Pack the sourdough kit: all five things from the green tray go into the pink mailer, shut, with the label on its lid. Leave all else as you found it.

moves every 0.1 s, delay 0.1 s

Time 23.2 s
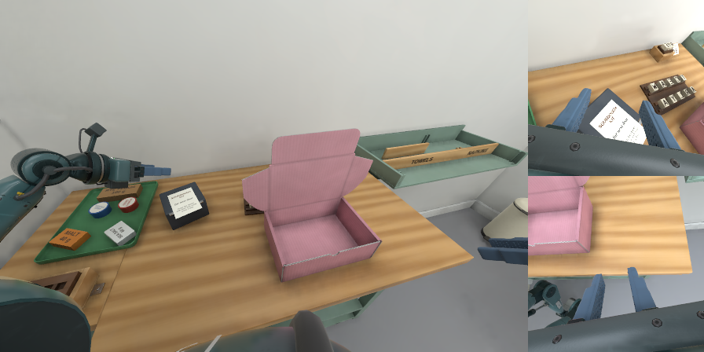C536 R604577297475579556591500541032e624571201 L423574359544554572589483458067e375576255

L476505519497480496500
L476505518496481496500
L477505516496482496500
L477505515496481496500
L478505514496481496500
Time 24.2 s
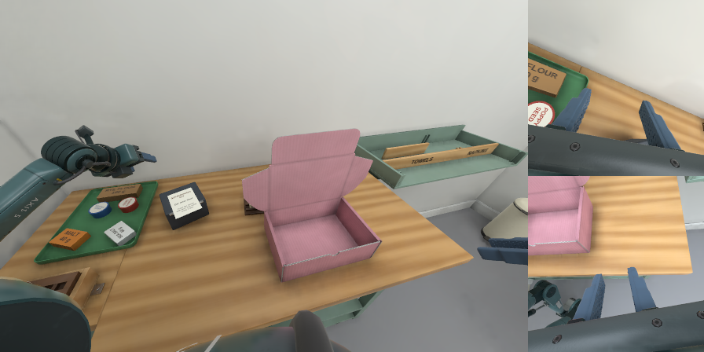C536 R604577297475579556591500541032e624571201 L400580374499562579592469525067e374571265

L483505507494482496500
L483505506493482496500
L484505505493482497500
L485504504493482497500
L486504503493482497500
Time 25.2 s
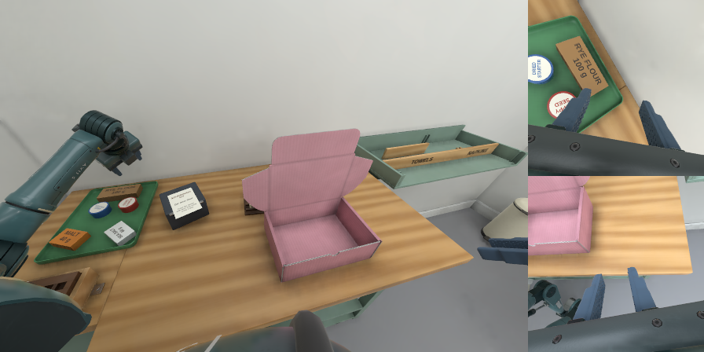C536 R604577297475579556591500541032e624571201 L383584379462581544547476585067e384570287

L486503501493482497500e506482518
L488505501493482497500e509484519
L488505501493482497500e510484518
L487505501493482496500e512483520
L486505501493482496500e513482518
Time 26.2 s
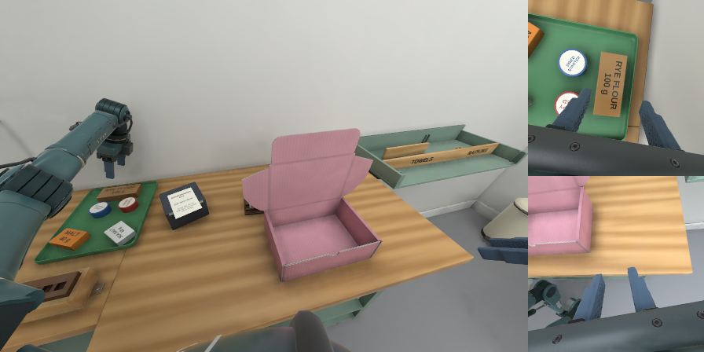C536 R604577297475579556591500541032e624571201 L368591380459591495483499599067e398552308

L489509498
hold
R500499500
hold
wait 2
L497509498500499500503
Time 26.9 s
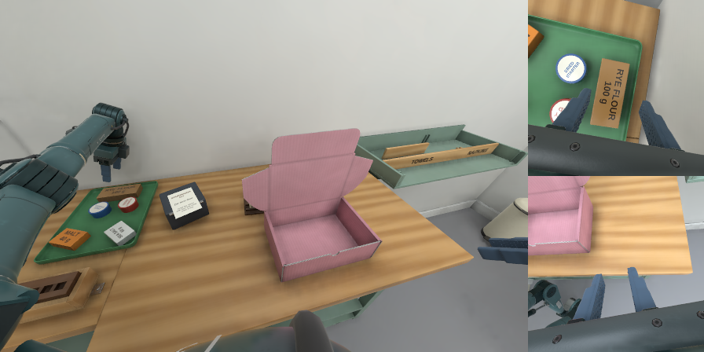C536 R603576297475579556591500541032e624570202 L364593379460591492481500598067e400550310

L494518496499498500500
L491528493499498500500
L491533493500498500500
L492532495
L495527498
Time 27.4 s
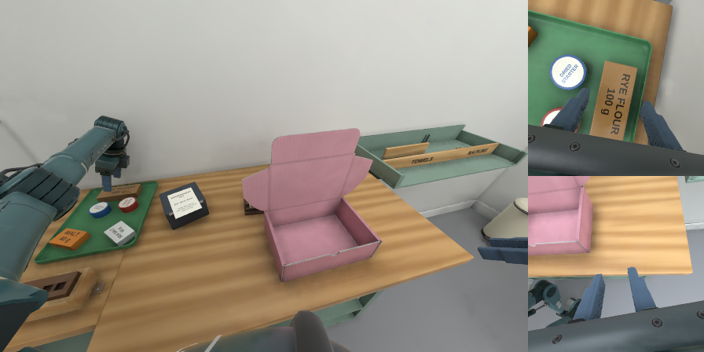C536 R603576297475579556591500541032e624570201 L361602377460591491478501598070e399554308

L499521499
L500515500
L500508500
hold
hold
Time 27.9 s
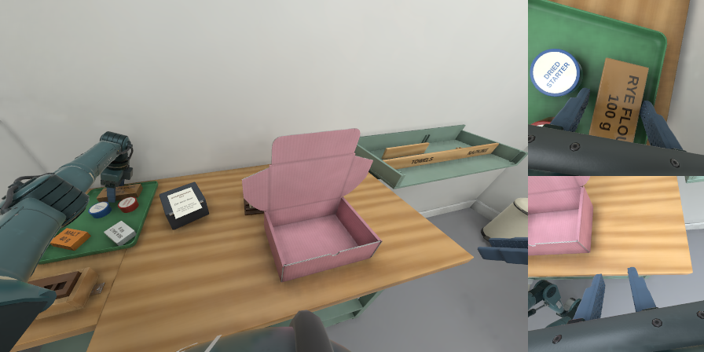C536 R603576297475579556591500541032e624570201 L360614376460591490477500597070e401558309

L500500500500500500497
hold
L500500500500500500497
hold
L500499500500500500497
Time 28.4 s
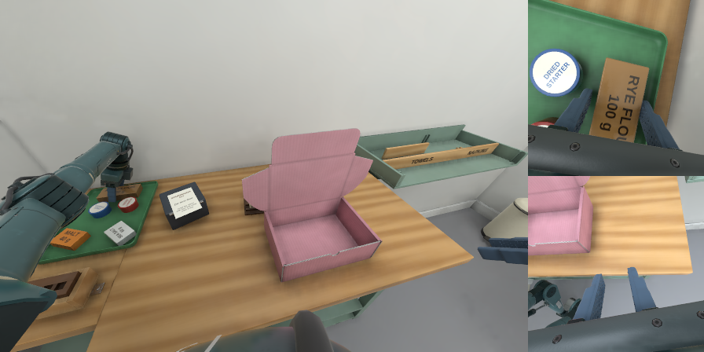C536 R603576297475579556591500541032e624570202 L360614376460591491478500597063e401558309

hold
L500500500500500500497
hold
L500500500500500500497
hold
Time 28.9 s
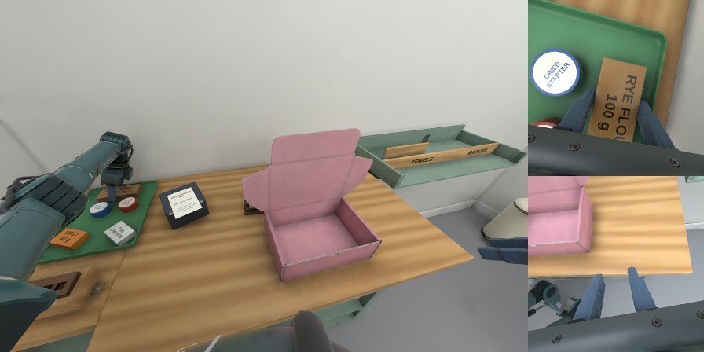C536 R603576297475579556591500541032e624570202 L360614376460591491478500597057e401558309

L500500500500500500497
hold
L500500500500500500497
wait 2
L502489499500500500497
L505476499
L508461498
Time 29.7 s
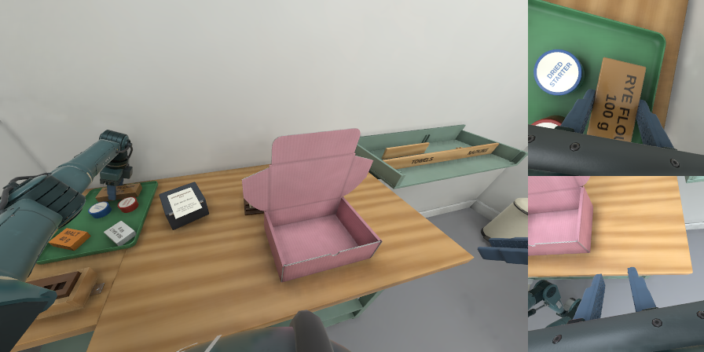C536 R603576297475579556591500541032e624570201 L360611375460591491478500597055e400557308

L512453497500502500500
L518454494500507501500
L525460492500512501500
L530472490500515500500
L531483490500517500500
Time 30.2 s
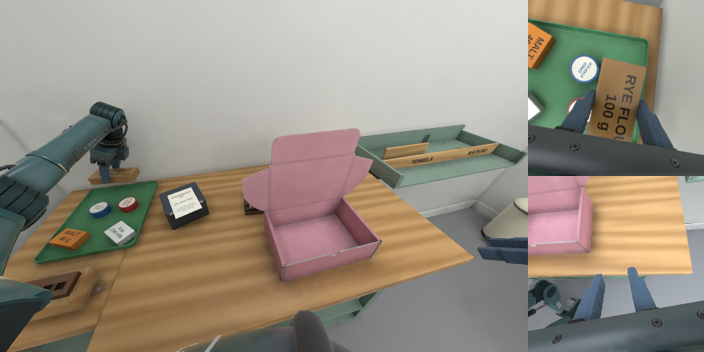C536 R603576297475579556591500541032e624570202 L370589373459591496490499599055e391553302

L531492490499519500500
L531497491499519499500
L531499491499519499500
L529499492500519500500
L529500491500519500500
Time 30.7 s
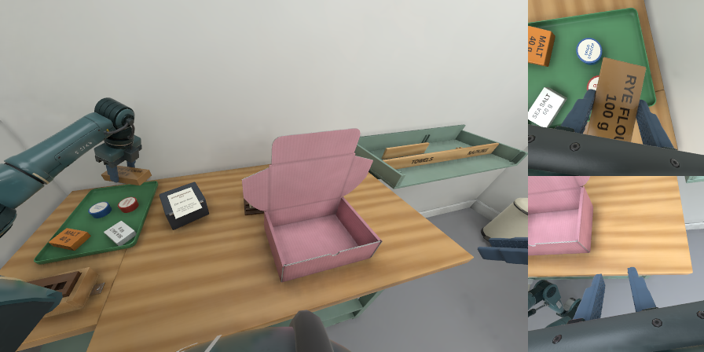C536 R603576297475579556591500541032e624570202 L384586368460591508520500598055e384553294

L530500491500519500500
L530499491499518500500
L531499491499519499500
L530499491500519499500
L529499491500518500500
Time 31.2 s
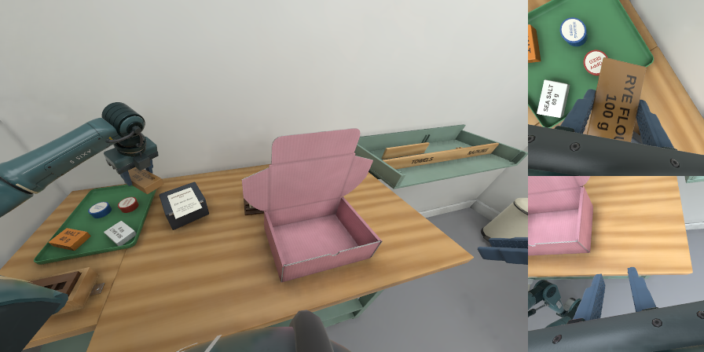C536 R603576297475579556591500541032e624570201 L402585363466591522555500583055e381553290

L530499491500518500500
L531499491500519500500
L531499491500519500500
L530499491500518500500
L530499491500518500500
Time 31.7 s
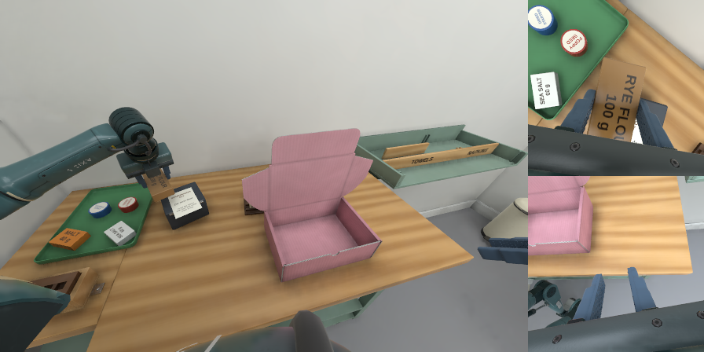C536 R603576297475579556591500541032e624570202 L418585359475591533580500560055e380553289

L531499490500519500500
L531499490499519500500
L531499490499519500500
L531498490500518499500
L530499490500518499500
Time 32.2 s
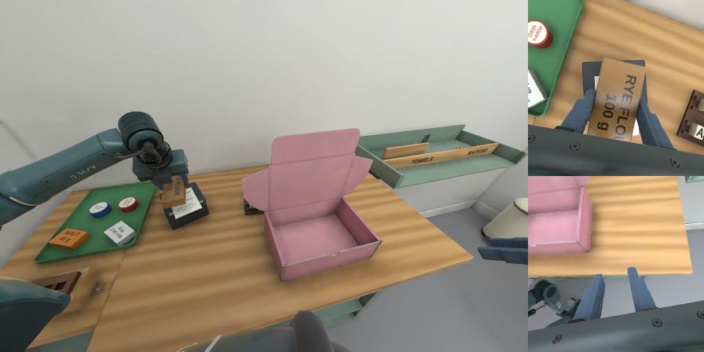C536 R603576297475579556591500541032e624570201 L434585353487591539596501529055e381554290

L531499490500519500500
L531499490500519500500
L530499490500518500500
L527499490500516500500
L521499492500513500500
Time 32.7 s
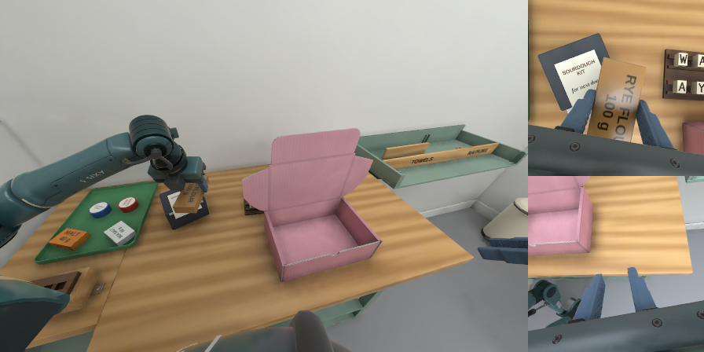C536 R603576297475579556591500541032e624570202 L449584349500591541600500499055e384556294

L515499494500509500500
hold
L502500500
hold
L500500500
B499499501
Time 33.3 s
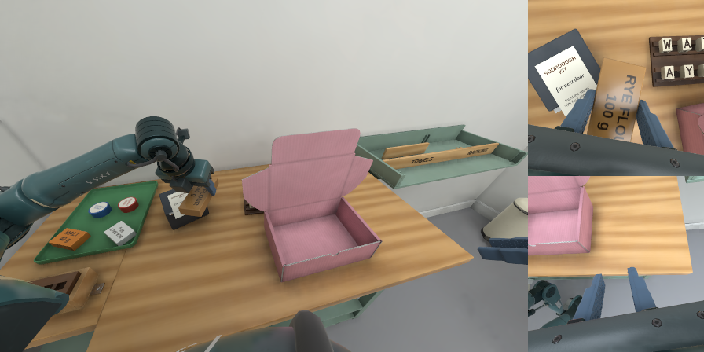C536 R603576297475579556591500541032e624570201 L455584346506591541599501485055e387557296

B500496509
B501490523
B502483540
L501499500500501500500 B502476554
B503472564
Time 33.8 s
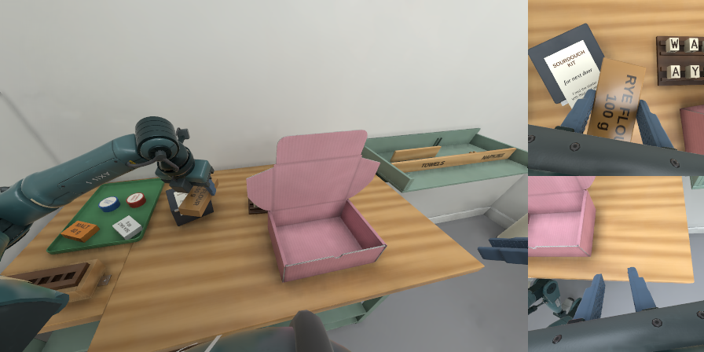C536 R604576297475579556591500541032e625570201 L455584346506591540599500485055e387557296

B504470569
B504470570
B503471566
B503475558
L500500500 B502481545
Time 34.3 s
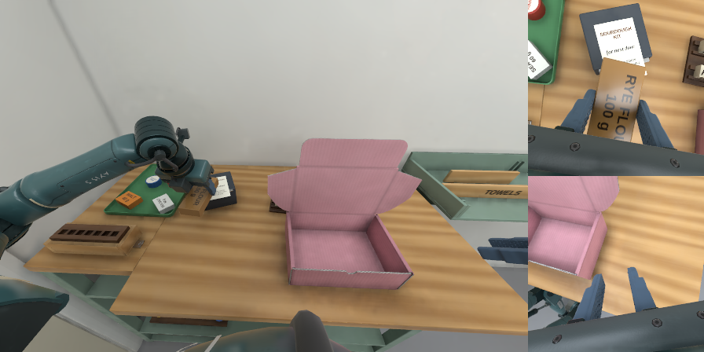C536 R603576297475579556591500541032e624570201 L455584346506591541599500484055e386557296

B501487530
B500494514
hold
hold
hold
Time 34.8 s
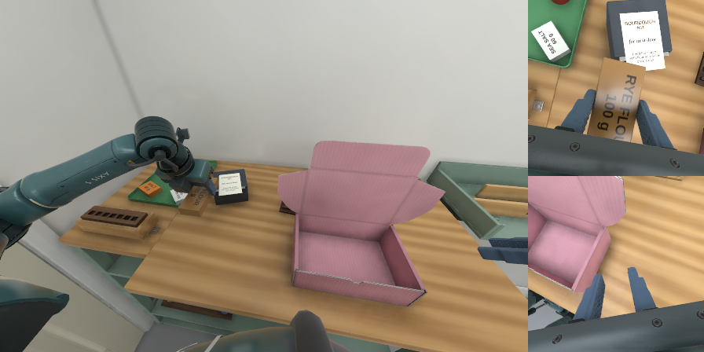C536 R603577297475579556591500541032e624570202 L455584346506591541599500484055e386557296

hold
L510500493
L521501485
L532501477
L539501471e527504524
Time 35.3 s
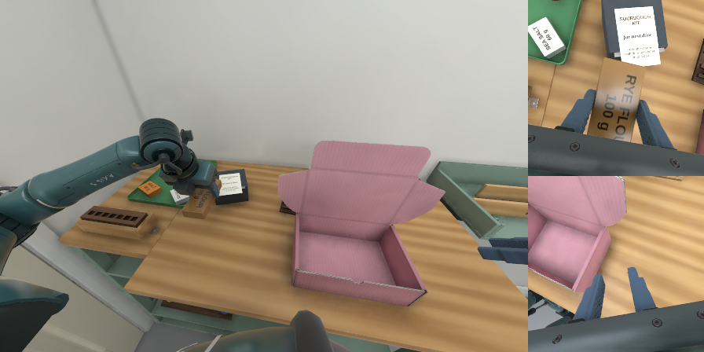C536 R604576297475579556591500541032e625570201 L460584343506591541599500484055e389558298

L544502469e532493529
L545502468499501500500e535484530
L546502468e540480530
L547501470e547476529
L549502473e552470527
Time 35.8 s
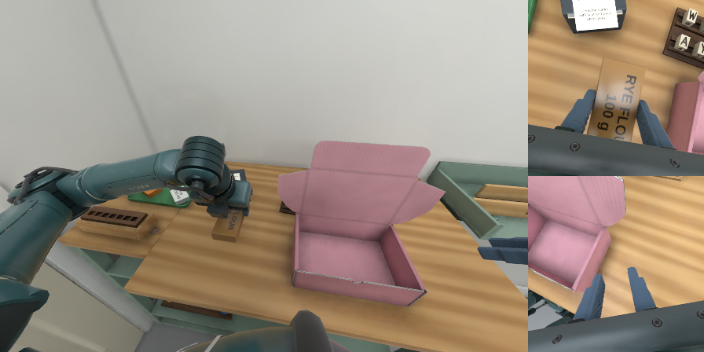C536 R603577297475579556591500541032e624570201 L482585327506591541599501484055e407555313

L550502477e555466522
L551502483e556473516
L554502490e557486511
L554502501
L554502509
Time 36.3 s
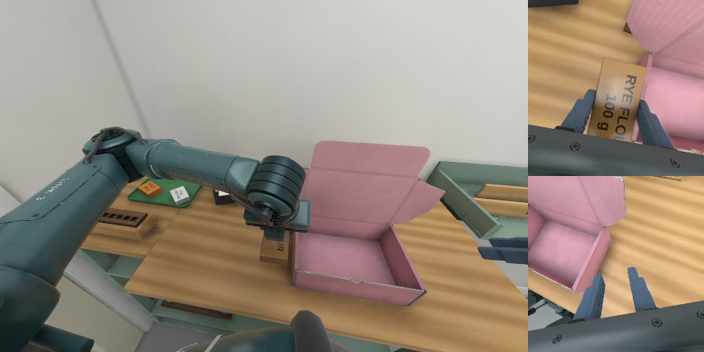C536 R603576297475579556591500541032e624570202 L509586317506591541599501484055e437541323

L551503511
L549504507
L538503503
L526502500
L513501499
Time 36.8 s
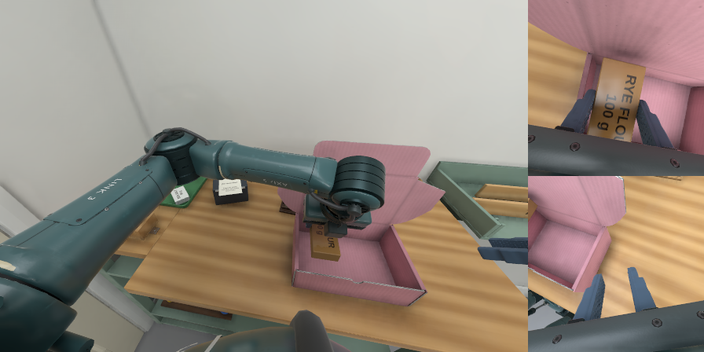C536 R603576297475579556591500541032e624570201 L534588320506591541599501484055e461541321

hold
hold
hold
L500500500
L500502500
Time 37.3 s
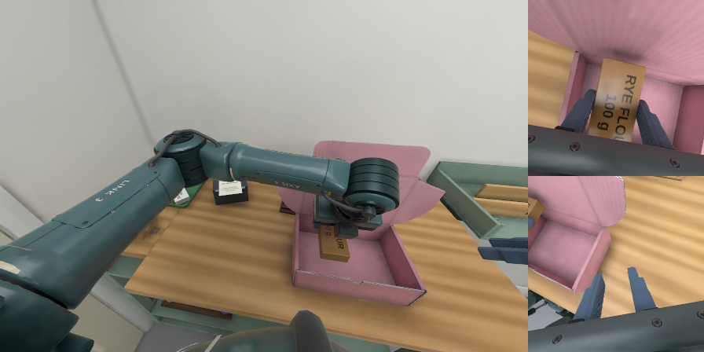C536 R603576297475579556591500541032e624570202 L539588319506591541599500483055e464542321

L500511500
L500523501499500500500
L500536501
L500543501500500499500
L500541500
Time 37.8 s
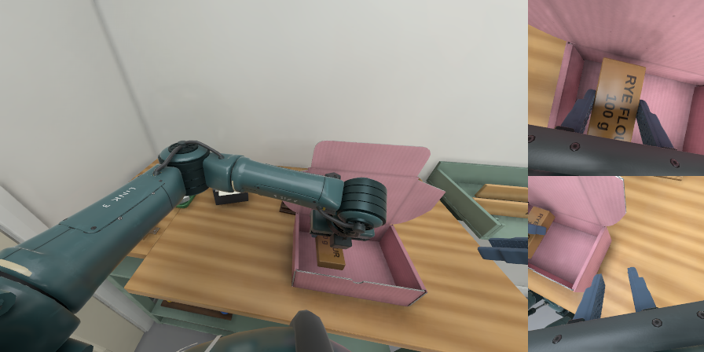C536 R603576297475579556591500541032e624570202 L539598320507591540599500483055e463547321

L500532501
L500523500
L500516499499500500513
L500508500
L500502500
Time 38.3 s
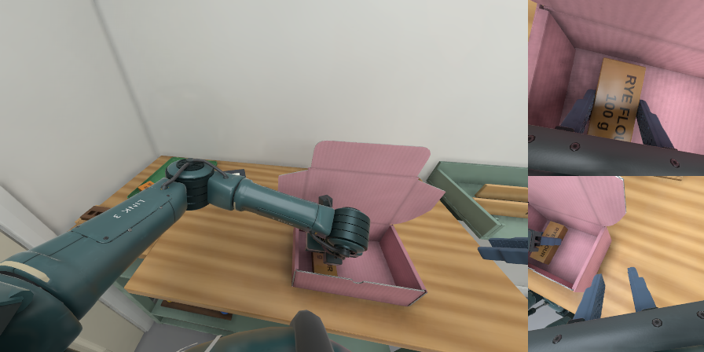C536 R603576297475579556591500541032e624570202 L539614320507591540599500483055e463555320

hold
hold
hold
L500488499
L500474499
L499460498
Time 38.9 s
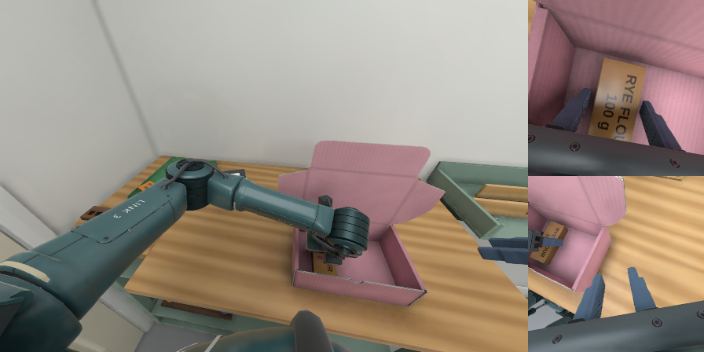C536 R603576297475579556591500541032e624570201 L539614320507592539599500483068e463555320

L496452497500499500500
L486451496500497500500
L473458495500494500500e483474505
L458474495500491501500e472471505
L448488495500489501500e463472504
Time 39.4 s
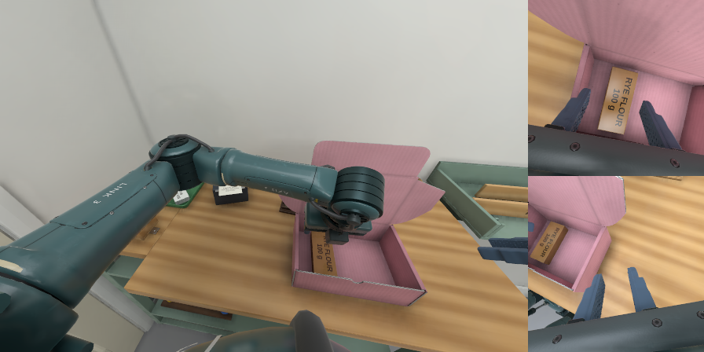C536 R603577297475579556591500541032e624571202 L533590318506592540599499488068e459543322

L443496495500488501500e457477502
L442499497500487500500e455486499
L443500501500487500500
L442501506499487501500
L443501512499487501500
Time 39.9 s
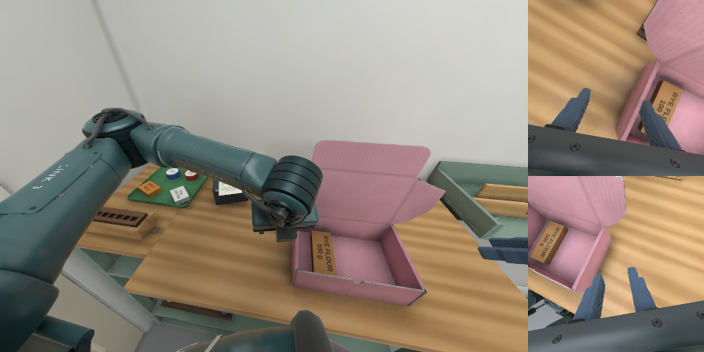C536 R603576297475579556591500541032e624570202 L504586316497591541600499509068e436533323

L445501517500487501500
L447501521500488501500
L449501523500488500500
L450501527500488500500e451501474
L451501529500488500500e459499473
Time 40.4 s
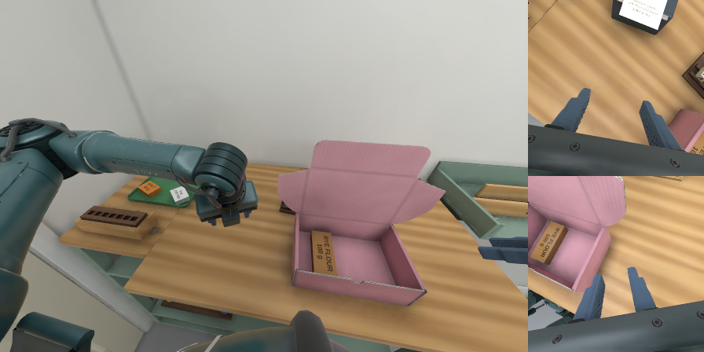C536 R603576297475579556591500541032e624570202 L475586326488592538595499531068e407535314

L453501531500489501500
L453501531500489501500
L453501532500489500500
L453501532501489500500
L454501532501489500500
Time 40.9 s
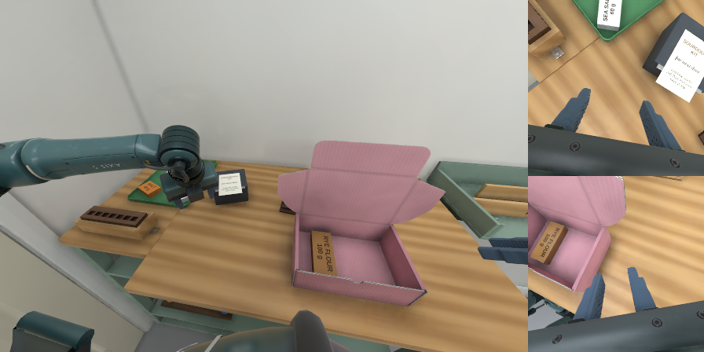C536 R603576297475579556591500541032e624570202 L450587342480592534586500550068e389537300

L454501531500489500500
L454500531500489500500
L454500531501489501500e494498492
L454501531501489501500
L454501531501489500500
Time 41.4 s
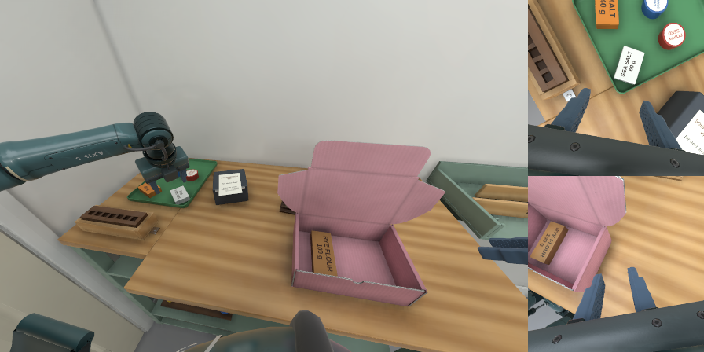C536 R603576297475579556591500541032e624570202 L425588359473592530574500567068e382538293

L453501531500489500500
L454502531500490500500
L457506530501491500500
L461510528501493500500
L471513521500496501500
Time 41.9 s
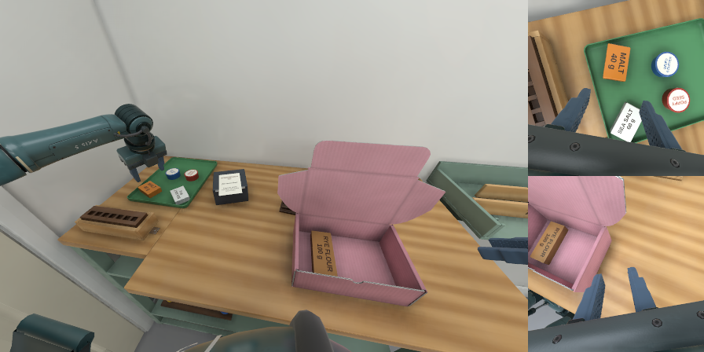C536 R603576297475579556591500541032e624570202 L400589375468592524560500580068e383539294

L482513514
L493508507
L498503502501500500500
hold
hold
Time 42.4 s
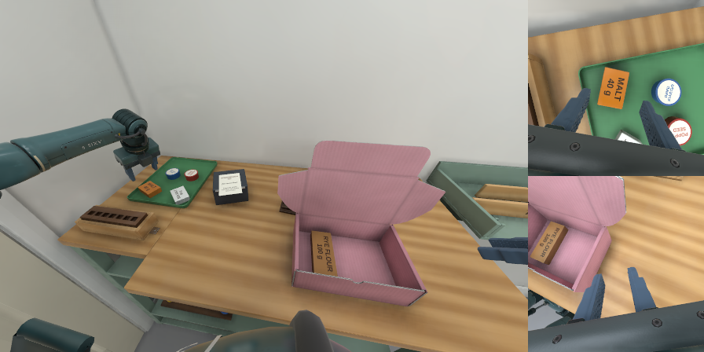C536 R603576297475579556591500541032e624570201 L391594381467591523557500582068e385540297

L498508502
L494518503500499500500
L491529505
L489536505500499500500
L491534504e504508504
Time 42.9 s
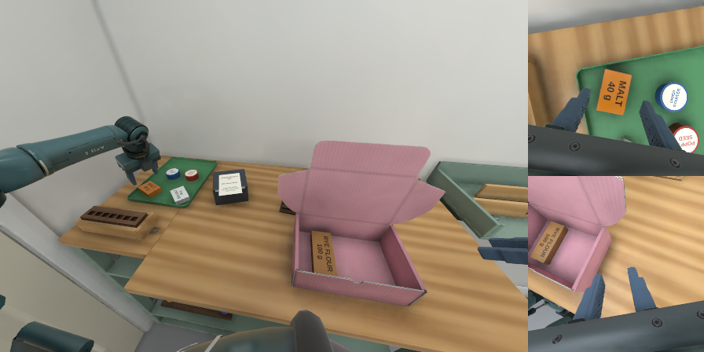C536 R603576297475579556591500541032e624570202 L389601382467591523556500583068e386543298

L495528503e504506503
L499520502e503505502
L500516500
L500509500
hold
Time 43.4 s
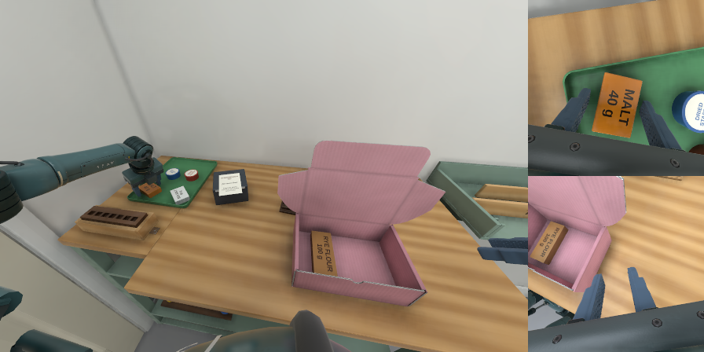C536 R603577297475579556591500541032e624571202 L386614384466591523556500583068e388546300

L500500500
L501500500500500500497
hold
L500500500500500500497
L500500500500500500497
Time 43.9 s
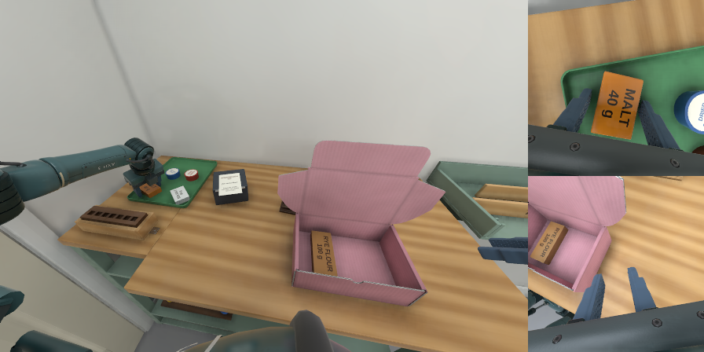C536 R603576297475579556591500541032e624570202 L386615384466591523556500583064e388547300

hold
L500500500500500500497
hold
L500500500500500500497
hold
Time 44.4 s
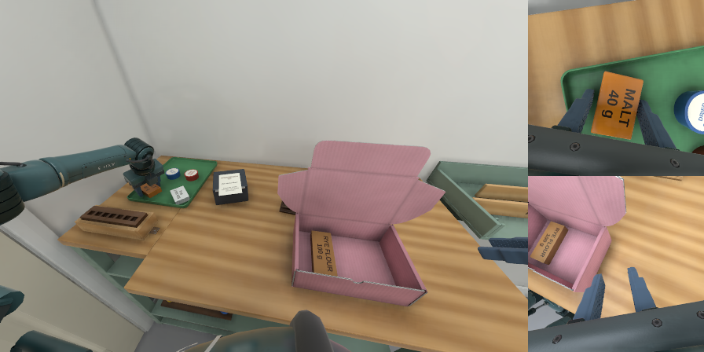C536 R603576297475579556591500541032e624570202 L386615384466591523556500583056e388547300

L500500500500500500497
hold
L500500500500500500497
hold
L500500500500500500497
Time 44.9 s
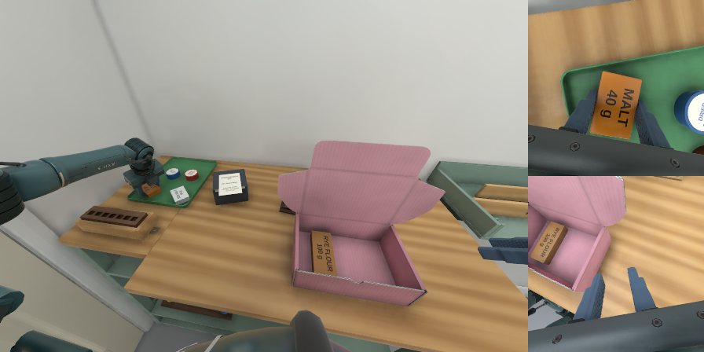C536 R603576297475579556591500541032e624570202 L386615384466591523556500583049e388547300

hold
L500500500500500500497
L500500500500500500497
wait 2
L502487499500500500497
L505473498
L508458496
L512452494500501500500
L520452489500503500500
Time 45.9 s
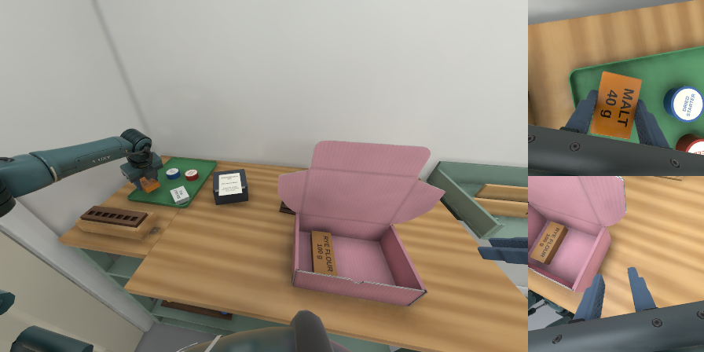C536 R603576297475579556591500541032e624570202 L388605383466591523556500583049e386544298

L530459482500505500500
L538472475500508500500
L545486470499510500500
L547496469499511500500e495496493
L548499468499511500500e498496497
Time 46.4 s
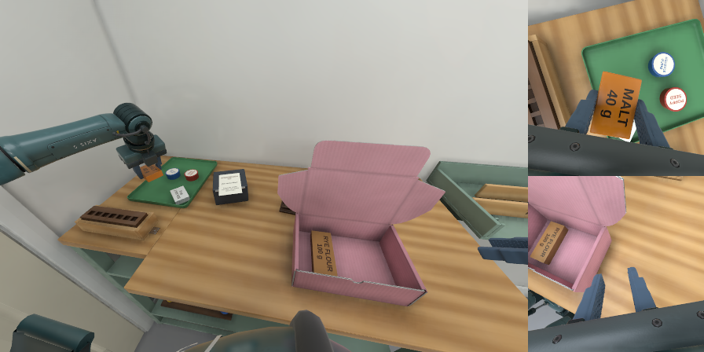C536 R603576297475579556591500541032e624570202 L405587372469591527565499576049e382539293

L549500467499511500500e500498500
L548501468499511500500e503499504
L549501468500512500500
L550501467500512500500
L550500467499511500500
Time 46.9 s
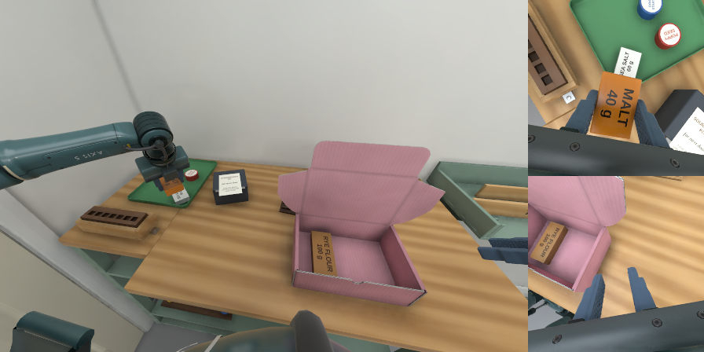C536 R603577297475579556591500541032e624570201 L430587356475591533579500561049e383538294

L549500469499511500500
L550501470499511499500e520495521
L550501471499511499500
L551500474500511500500
L552500476500512500500
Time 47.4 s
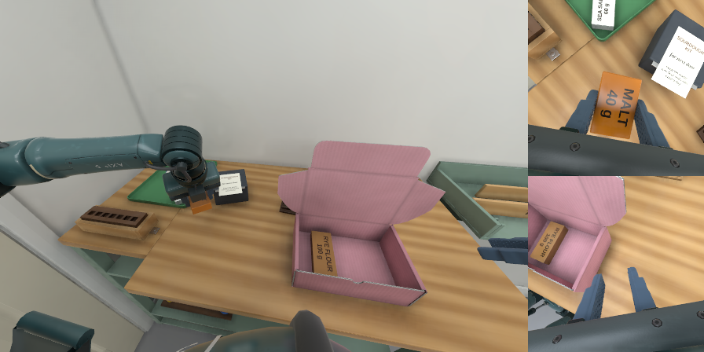C536 R603577297475579556591500541032e624570202 L457587339482591537590500544049e392536304

L554500478499512500500
L555500480499511500500e549496527
L556501484500510500500e553493523
L556501486500511499500e554496518
L557501488500511500500
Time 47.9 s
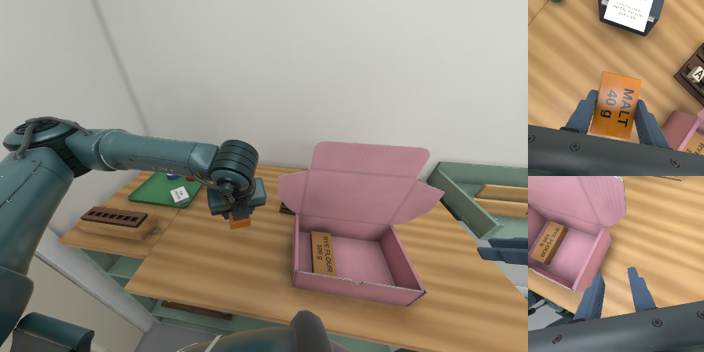C536 R603577297475579556591500541032e624570202 L485587328490591540597500524049e417534318

L557499490500511499500
L558501491500510499500
L557501492500510500500
L557501493500511500500
L558500493500511499500
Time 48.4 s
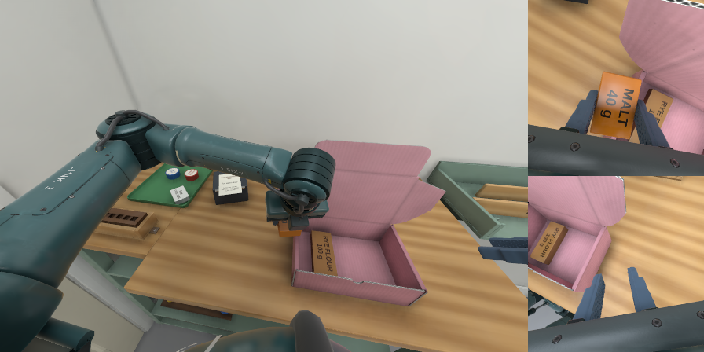C536 R603576297475579556591500541032e625570202 L516587322497591541600501505049e446534323

L558500493500510499500
L557501493500510499500
L556502493500509499500
L552503493500506499500
L540503495
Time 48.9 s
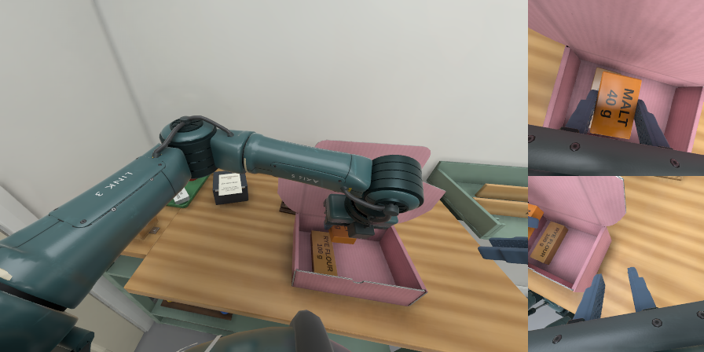C536 R603576297475579556591500541032e624570202 L543587319504591540599500489049e472535318

L527503497
L514502499500501499500
hold
hold
hold
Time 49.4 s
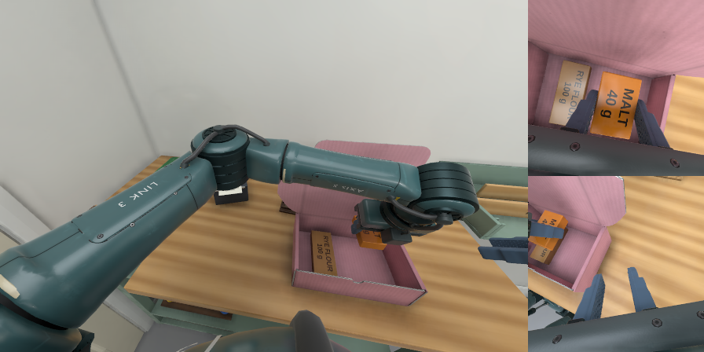C536 R603576297475579556591500541032e624570202 L559589316507592540599500484049e483536313

hold
L500511500
L500524500
L500538500500500501500
L499545501
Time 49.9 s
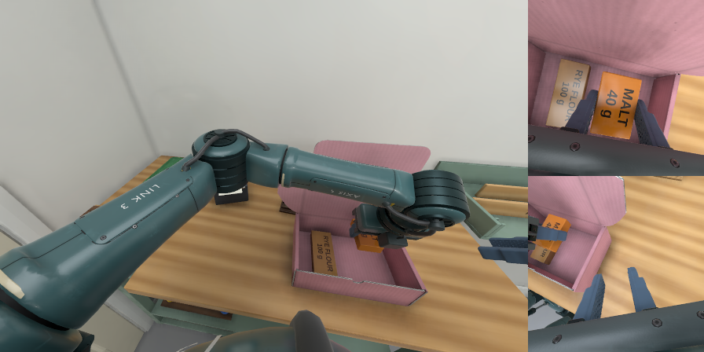C536 R603576297475579556591500541032e624570202 L559594316507591540599500484049e483539313

L499542500
L500533500
L500523500
L500516500500500500513
L500508500
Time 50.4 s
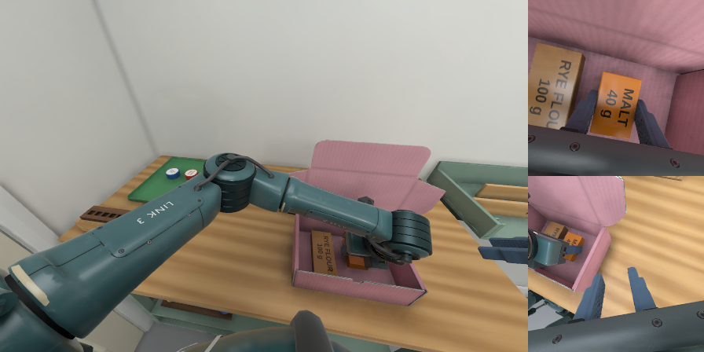C536 R603576297475579556591500541032e624570202 L559612316506591540599501484049e484548312

hold
L500500500
hold
hold
L500488499
L500474499
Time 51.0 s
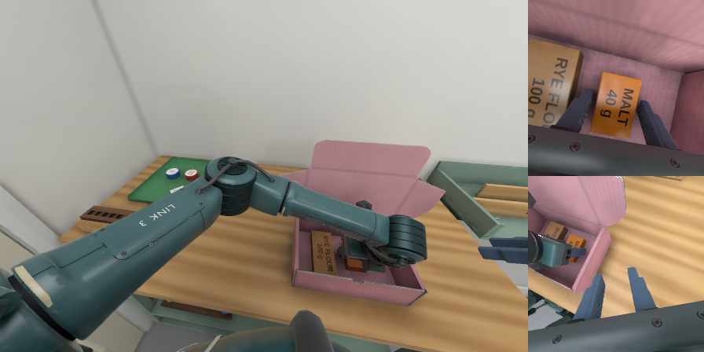C536 R603576297475579556591500541032e624570202 L559615316506591540599500484062e484550311

L499460498
L497453498
L488450499500498500500
L476457501500496500500
L461472504500494500500
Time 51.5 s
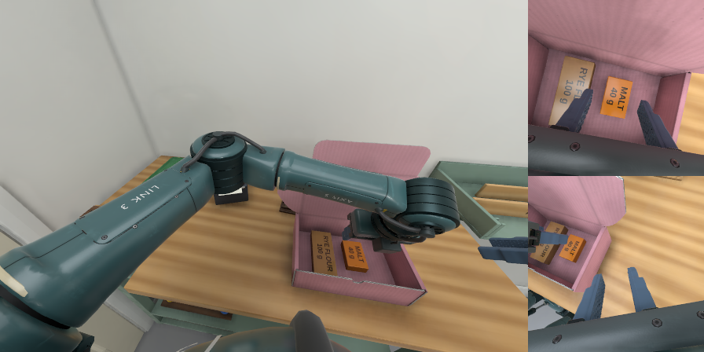C536 R603576297475579556591500541032e624570202 L556592316506591540599500486062e481539314

L450486507500492500500
L446495509500491501500e456494515
L444499509500491501500e455494512
L444501509500491501500
L443501511499490500500
